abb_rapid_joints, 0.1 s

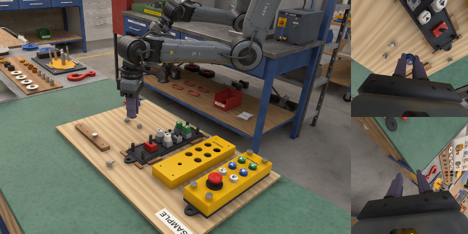R joints 1 15 -21 109 -27 -69 121, 489 -117 183, 51 15 -84, 77 35 53, 38. L joints 6 5 3 89 42 -97 -50, 449 349 110, 1 0 -100, 7 100 0, 20. Torso joints 651. Base. Camera 239 1216 565, 7 -88 -47, -99 -10 5
T_ROB_R: MoveAbsJ [0.9,14.9,-21.2,108.8,-26.8,-69.3,120.9], vmax, fine, tool0;
T_ROB_R: g_MoveTo 37.8;
T_ROB_L: MoveAbsJ [6.4,4.8,3.1,88.9,42.2,-97.0,-49.5], vmax, fine, tool0;
T_ROB_L: g_MoveTo 20.5;
Set_torso [651.4];
Set_base [0.0,0.0,0.0];

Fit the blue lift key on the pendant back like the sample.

T_ROB_R: MoveAbsJ [0.9,15.0,-21.3,108.8,-26.6,-69.3,120.9], vmax, fine, tool0;
T_ROB_L: MoveAbsJ [-4.2,3.8,7.1,100.4,35.9,-97.9,-61.4], vmax, fine, tool0;
T_ROB_L: g_MoveTo 0.0;
